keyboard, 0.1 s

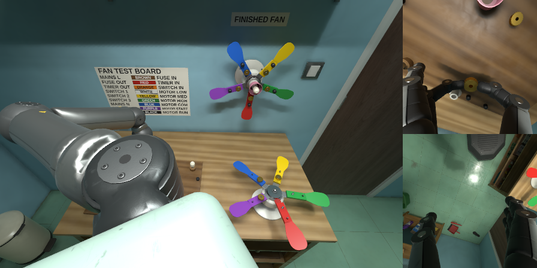R 541 332 -119, 0 100 0, -44 0 90, 126, tips 0 -75 145, 23 74 147, 0 74 147, -23 74 147. L -221 695 508, 3 100 1, -95 3 -32, 18, tips 0 21 128, 23 -87 141, 0 -15 131, -23 -90 139. Base. Head 64 42. Camera 785, 0 67 74, 100 0 0

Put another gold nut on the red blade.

L> d28 r4 e2 x15 ring 0 3 2
